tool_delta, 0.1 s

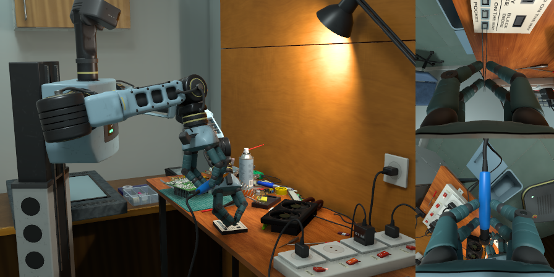R -2 293 1077, 20 96 -17, -91 25 32, 13, tips 19 -14 131, 19 15 130, -19 15 130, -19 -15 130. L 64 456 1270, 16 82 -55, 96 0 29, 3, tips 19 9 130, 19 -10 131, -19 -8 130, -19 8 130. Base. Camera 517, 0 17 99, 100 1 0

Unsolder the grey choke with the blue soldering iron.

R500500500500500500487t500525487i499461472m499461473r499538472 L500500500500500500499t500502500i500499500m500505498r500495498 B500500500
